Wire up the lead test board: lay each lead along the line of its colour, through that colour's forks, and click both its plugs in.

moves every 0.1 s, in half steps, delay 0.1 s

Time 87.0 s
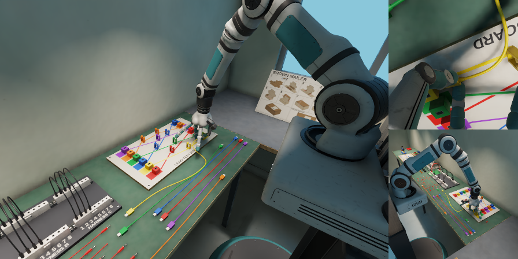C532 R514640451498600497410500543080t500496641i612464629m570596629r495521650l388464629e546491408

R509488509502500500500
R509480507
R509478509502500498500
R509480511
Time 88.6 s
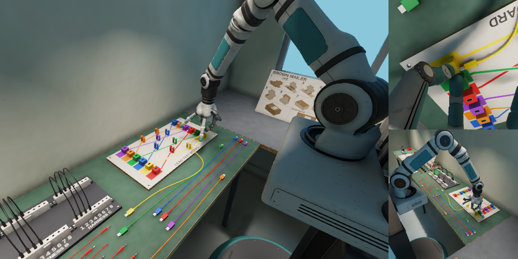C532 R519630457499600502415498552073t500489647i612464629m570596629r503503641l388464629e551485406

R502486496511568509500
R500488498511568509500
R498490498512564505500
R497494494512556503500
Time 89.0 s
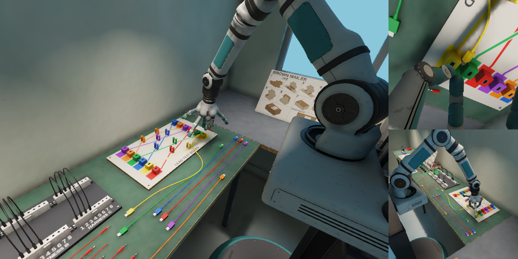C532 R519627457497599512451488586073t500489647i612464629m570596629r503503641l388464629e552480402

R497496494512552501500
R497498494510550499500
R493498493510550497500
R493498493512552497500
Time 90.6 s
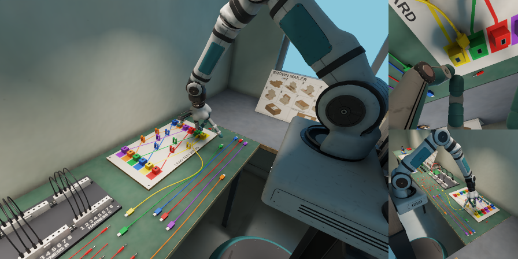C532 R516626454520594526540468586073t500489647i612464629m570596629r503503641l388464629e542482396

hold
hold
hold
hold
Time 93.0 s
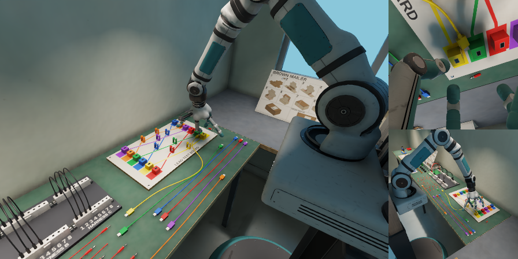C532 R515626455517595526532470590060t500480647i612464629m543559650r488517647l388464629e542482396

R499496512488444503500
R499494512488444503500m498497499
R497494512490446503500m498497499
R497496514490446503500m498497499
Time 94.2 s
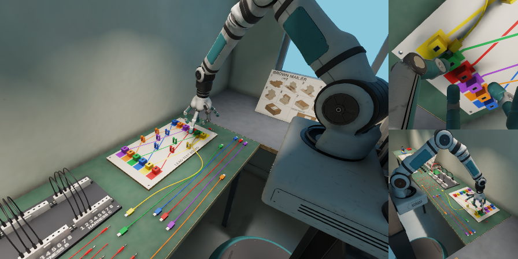C532 R512625463498600503419496558049t500480647i612464629m534546647r488517647l388464629e550484404

R498518502493442491500
R498532496495454493500
R499546492496476496500
R499542492
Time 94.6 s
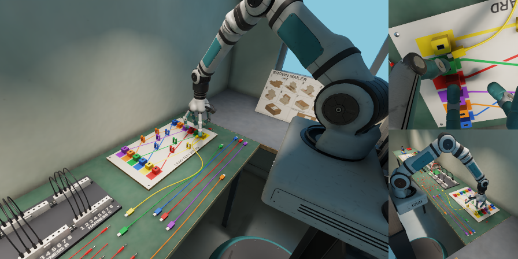C532 R511630463503600497403504524049t500480647i612464629m534546647r488517647l388464629e547490407

R500522496
hold
hold
R500516484496500504500
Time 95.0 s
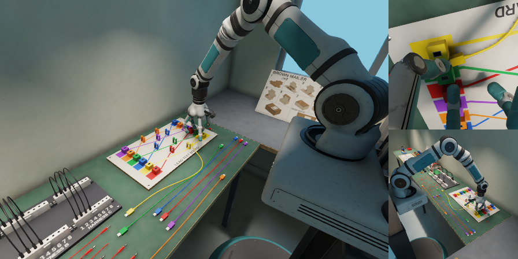C532 R511634462504600497403504523049t500480647i612464629m534546647r488517647l388464629e545494409

R497536472493498505500
R498540478496498504500
R499536488
R500518498498500502500
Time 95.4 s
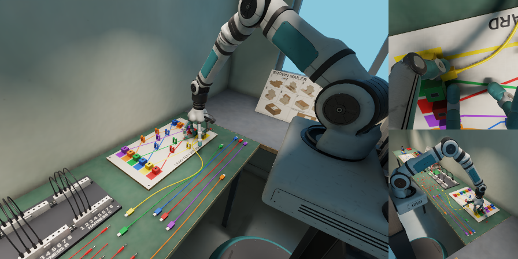C532 R510642458502600494403503522049t500480646i612464629m534546647r488517647l388464629e544497410

hold
Rt500498501
Rr499501501
Rt500497502r499502501
R502500498
Rt500496502r499503502
R502500498t500497501
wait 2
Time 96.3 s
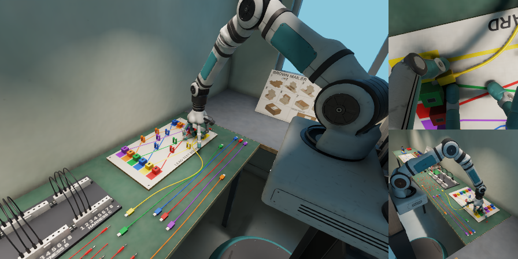C532 R510643458501600493403502522050t500478648i612464629m534546647r488516647l388464629e544499411

Rt500510498r504496500
Rt500511498r505497500
Rt500511498r505497500
R502500498t500504499r505497500
Rt500501498
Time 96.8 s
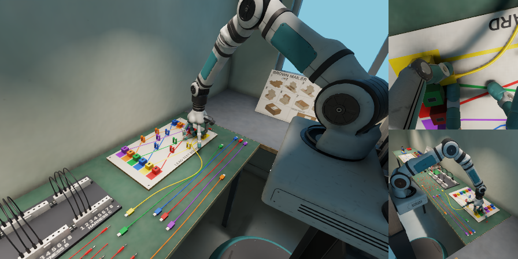C532 R510642458501600493403502522042t500486647i612464629m534546647r490514647l388464629e544498411

Rt500499497
Rt500497497r505496499
Rt500498497r505495498
Rr505493497
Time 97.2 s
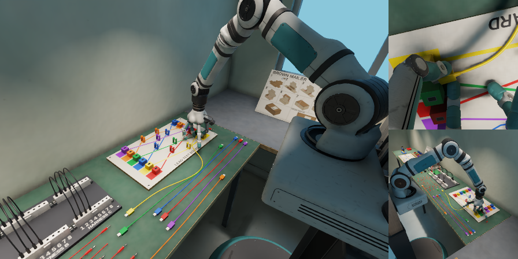C532 R510642458501600493403502522043t500482645i612464629m534546647r493511648l388464629e544498411

Rt500502500r504493496
Rt500509499r502494496
Rt500510499r499497498
Rt500510499r497498499
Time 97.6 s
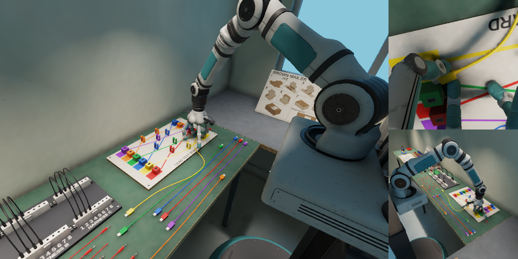C532 R510643458501600493403502522041t500482646i612464629m534546647r494509647l388464629e544499411

Rt500510499r496498499
Rt500509498r496497499
Rt500507497r497495498
Rt500504495r499492498
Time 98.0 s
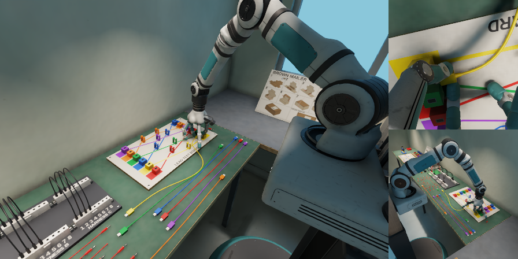C532 R510642458501600493403503522042t500486648i612464629m534546647r491512647l388464629e544499411

Rt500498497r500491498
R502496500
R502494498
R502490500t500502500r505500499
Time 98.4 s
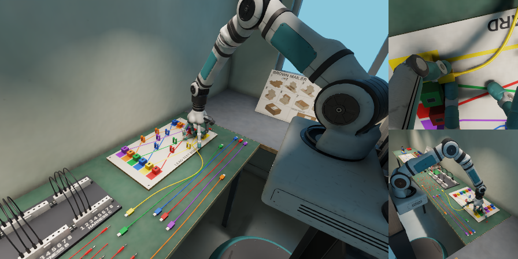C532 R510642458501600493403503522043t500482646i612464629m534546647r490509647l388464629e544498411

R502484500t500504501r508501498
R502478500t500506500r510501497
R502472500t500507500r508499497
R502466500t500507498r504496497
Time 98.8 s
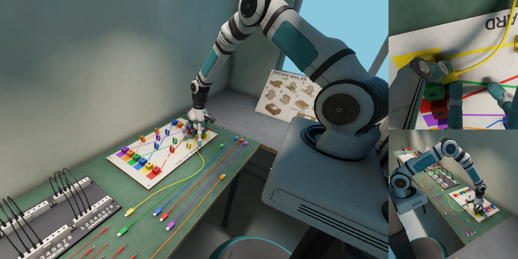C532 R510639458501600493403502522042t500484648i612464629m534546647r497513647l388464629e545496410

R500462498t500505496r499492497
R500460500
R502468498t500497498r493495500
R502484498t500497498r493495500
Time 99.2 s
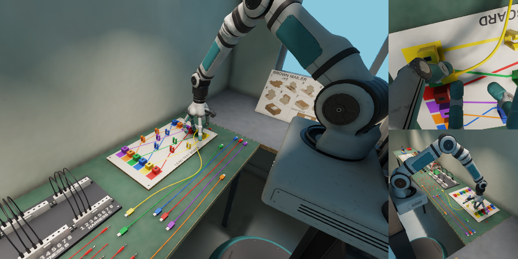C532 R510631458501600493403502522041t500485647i612464629m534546647r496513647l388464629e546491408

Rt500497498r494494500
R500498500t500500499r495493499
Rt500503500r499494498
Rt500504501r503499499
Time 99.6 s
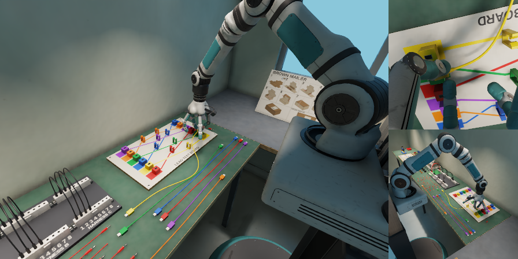C532 R510630458501600493403503522044t500481645i612464629m534546647r488506647l388464629e547490407

Rt500502501r505503500
Rr504505501
hold
R502502496502502500500t500501500i501500500m498498500r499504500l499500500
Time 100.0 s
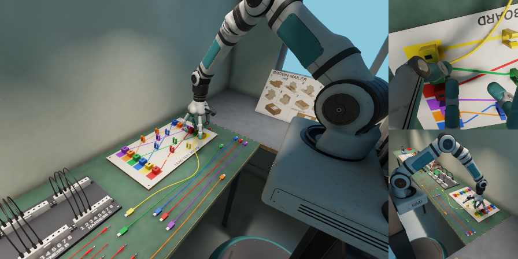C532 R510630458501600493403503522040t500484646i612464629m534546647r493508646l388464629e547490407

R501508492508504501500m496495500r498503500
R501520492510506501500m494492500
R501540494508506501500m493491500
R500550496506504501500m493490500
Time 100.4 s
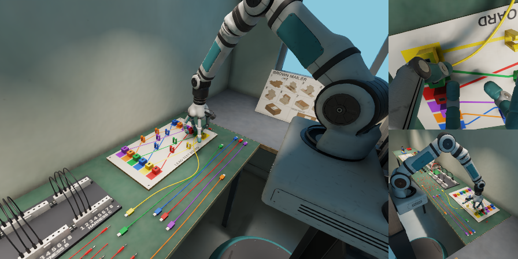C532 R510634457500600498403501526037t500485646i613464629m529541647r491511646l387464629e546490406

R500540498m493490500
R500522500m493490500
R502508498m493490500
Rm493490500
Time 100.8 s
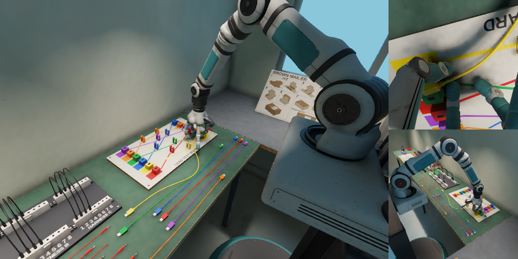C532 R510642457500600500404500527028t500485646i613464629m521529647r491512647l387464629e544495409

Rm493490500
Rm493491499
Rm493491499
Rt500503500m497495500r502498500
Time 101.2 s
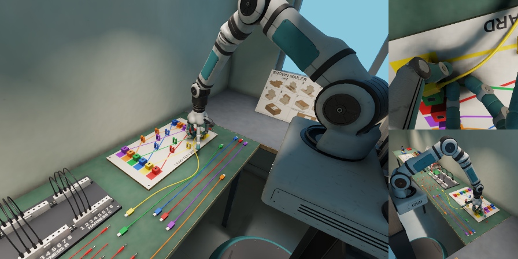C532 R510642457500600500404500527019t500485646i613464629m513518647r491512647l387464629e544495409

Rt500505500m497496500r503496500
Rm497496500r503496500
Rt500505500m497495500r503496500
Rt500505500m497495500r504495501
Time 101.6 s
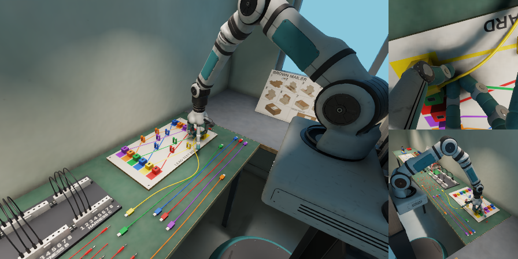C532 R510642457500600500404500527009t500489647i613464629m509513647r494509647l387464629e544495409

Rt500505500m496495500r504495502
Rt500505500m496495499r505494500
Rt500506500m494493500r505494498
Rt500507499m494493500r505494497
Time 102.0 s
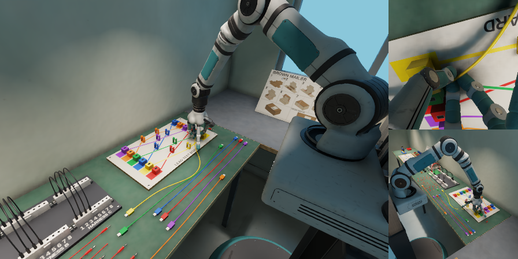C532 R510642457500600500404500527001t500493648i613464629m507509648r496505650l387464629e544495409

Rt500505499m493492499
Rt500502498m494491497
Rt500507496m495493496r504496497
Rt500513493i498500502m492490493r507492495l502500502
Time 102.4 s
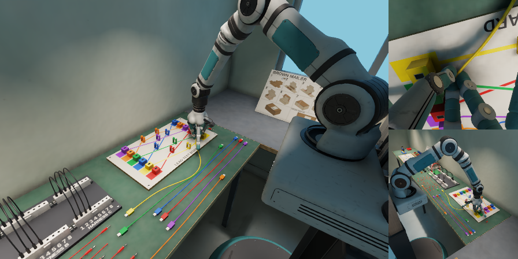C532 R510642457500600500404500527000t500493649i613464629m506507651r495504650l387464629e544495409

Rt500518491i495501505m489487491r510489493l505501505
Rt500519489i494502506m488486490r512488491l506502506
Rt500519489i493502506l507502506
Ri493502505l507502505
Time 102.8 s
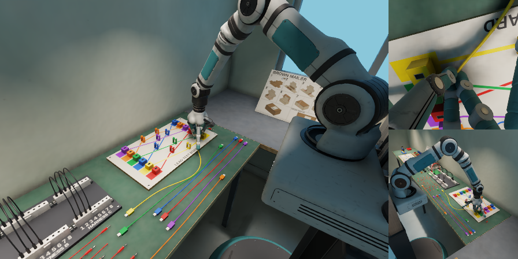C532 R510642457500600500404500527000t500495649i608465633m505506651r494504650l392465633e544495409

Ri494502505l506502505
Ri496501503l504501503
hold
hold
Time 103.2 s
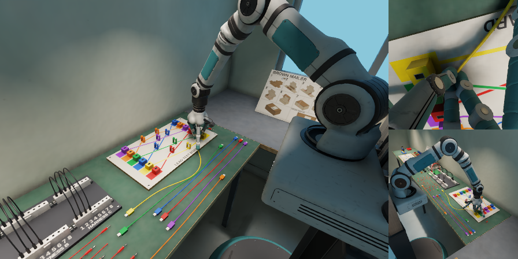C532 R510642457500600500404500527000t500495649i600467640m505506651r494504650l400467640e544495409

hold
R506484503
R512470505
R521472508
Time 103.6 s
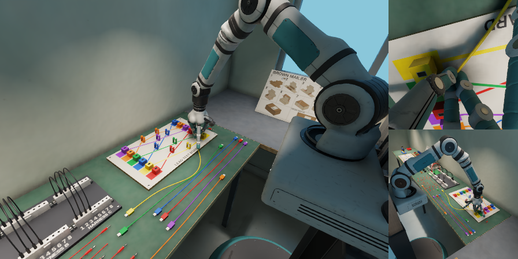C532 R510639457500600500404500527000t500495649i600467640m505506651r494504650l400467640e544494409

R531482511t500514493m491489493r510491494l501500500
R533486513t500511495m493492495r508494496
R529488511r508493495
R515492506r508493495l503501502
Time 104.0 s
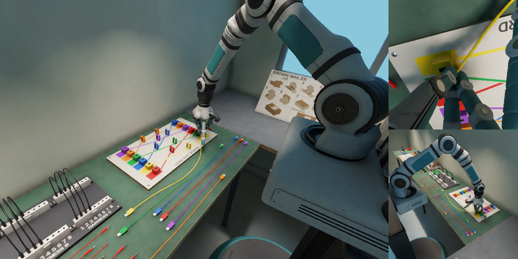C532 R516636460500600500404500527000t500495649i600467640m505506651r494504650l401468640e548491409

R506496501l504502503
hold
Ri501500499l501501501
Rl499500499
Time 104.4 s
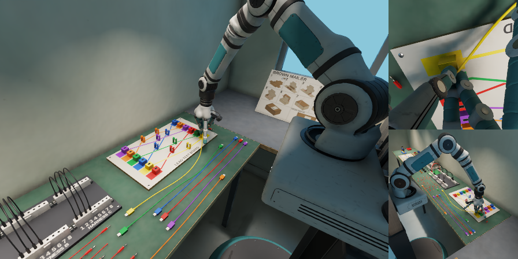C532 R518635460500600500404500527000t500494650i600467640m505505651r494503650l405469643e549490409

hold
Rt500513494i502500499
Rt500514493m492491495r509493495l502500501
Ri502499498l504501502
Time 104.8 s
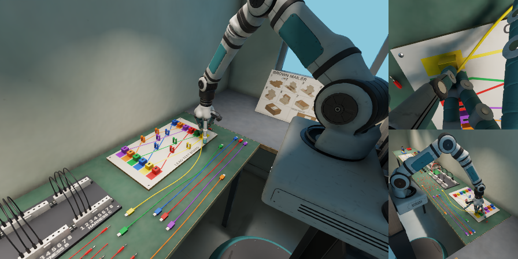C532 R518635460500600500404500527000t500494650i598468641m505505651r494503650l404469642e549490409

hold
Rt500514493m492490494
Rl503501501
Rm491489493r509492494
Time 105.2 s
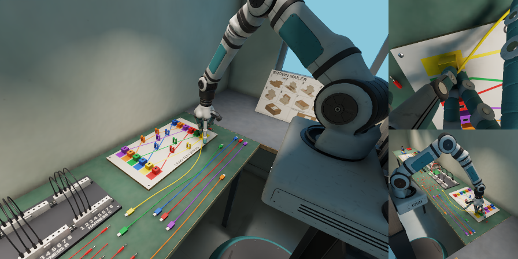C532 R518635460500600500404500527000t500494650i595469643m505506651r494504650l407470644e549490409

Rt500515492r509491494l503501501
hold
Rr510491494
Rt500516492m490488493
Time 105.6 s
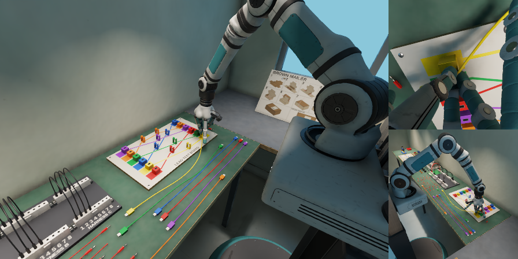C532 R518635460500600500404500527000t500495650i595469643m506507651r494504650l411471645e549490409

hold
Rm490487492r510490493
Rt500516491
Rt500517491r510489493
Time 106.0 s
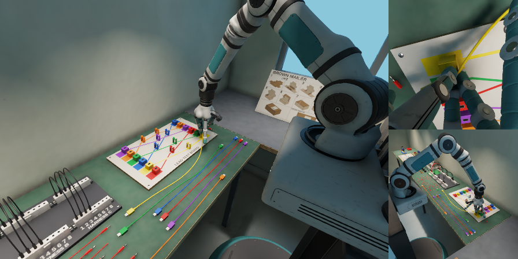C532 R518635460500600500404500527000t500495650i595469643m506507651r495504650l411471645e549490409

hold
hold
Rm489486491r511488492
Rt500518490
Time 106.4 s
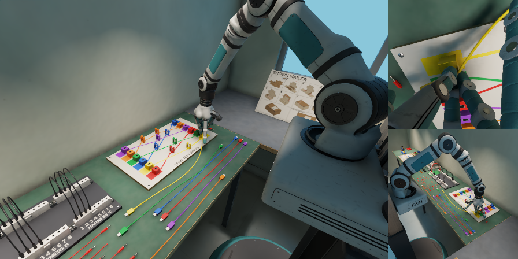C532 R518635460500600500404500527000t500495650i595469643m506507651r495504650l411471645e549490409

hold
Rm489485491
hold
Rt500519490m488485491
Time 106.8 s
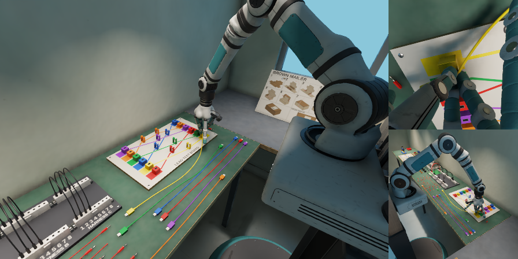C532 R518635460500600500404500527000t500495650i595469643m506507651r495504650l411471645e549490409

Rr511488491
Rt500520489m488485490r512487491
hold
hold
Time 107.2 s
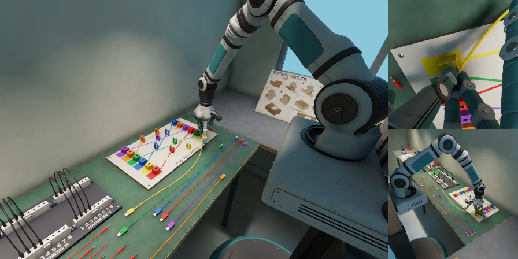C532 R518635460500600500404500527000t500495650i595469643m506507651r495504650l411471645e549490409

Rt500520489m488484490
hold
hold
hold
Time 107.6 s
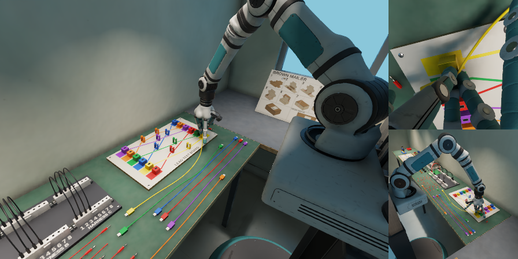C532 R518635460500600500404500527000t500495650i595469643m506507651r495504650l411471645e549490409

hold
hold
R506500503491500507500
R511500507480500516500
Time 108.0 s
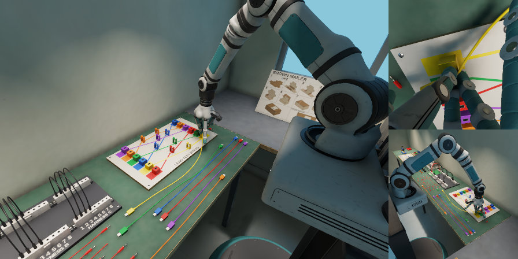C532 R518635460500600499404500527000t500495650i595469643m506507651r495504650l411471645e549490409

R515502510478500518500
R513502507480500516500
R508500503489500509500
R502498500496500504500
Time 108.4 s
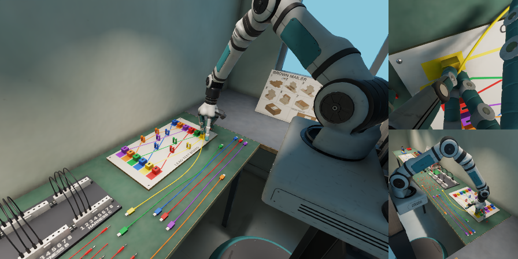C532 R520636462488598484404493528000t500495650i595469643m506507651r495504650l411471645e554494414

hold
hold
hold
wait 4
Rt500516491i504499497m489487492r510489493l497499499
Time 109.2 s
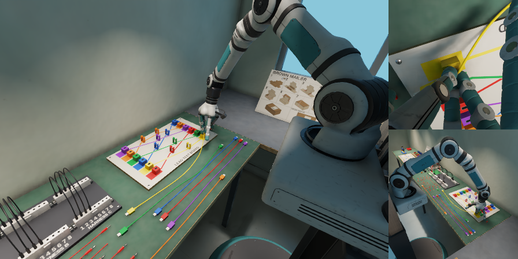C532 R520636462487598483404492528000t500495650i595469643m506507651r495504650l411471645e555494415

Rt500503496i510497493m497497496r502499497l489496494
Rt500488497i516495488m505508497r494511499l483494489
Rt500484497i514496490m504507494r492514497
Rt500482499m508513497r491517499l488496491
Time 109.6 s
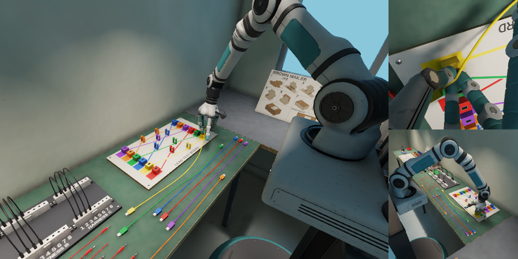C532 R520636462487598483404492528005t500490647i604466637m507508649r493507649l399467638e555494415

Rt500491500i504499496m505509499r495508499l492498494
Rt500498500i504498496m504505501r498503499l494499496
Rl496499497
hold
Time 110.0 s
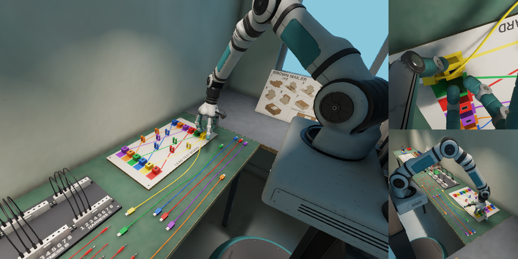C532 R520636462487598483404492528028t500477647i611464631m513518647r487518647l388464630e555494415

hold
Ri501500499
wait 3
R502496498
R502492498
R502486498
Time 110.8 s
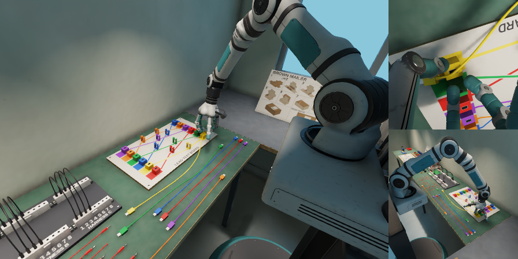C532 R520635462487598483404492528028t500478647i613463629m513518647r487518647l387463629e555494415

R500480498
R504476502507500495500
R507472507515500490500
R509472509520500486500
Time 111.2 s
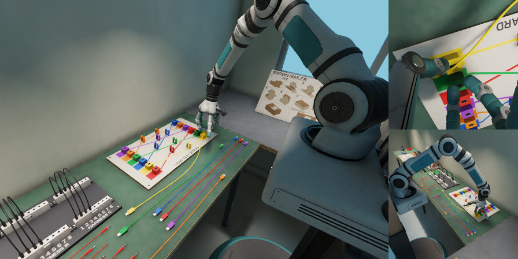C532 R520631463490599487404494527028t500478647i613463629m513518647r487518647l387463629e555491413

R507476507522500482500
R506484505517500488500
R502492502509500495500
hold
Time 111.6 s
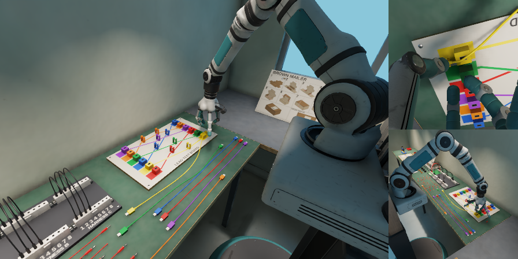C532 R522627464499600500404499527028t500478647i613463629m513518647r487518647l387463629e554486408

hold
Ri501500499m501502500l497499497
Rm503505499l496499496
Rm507510504
Rm507510504l497499496
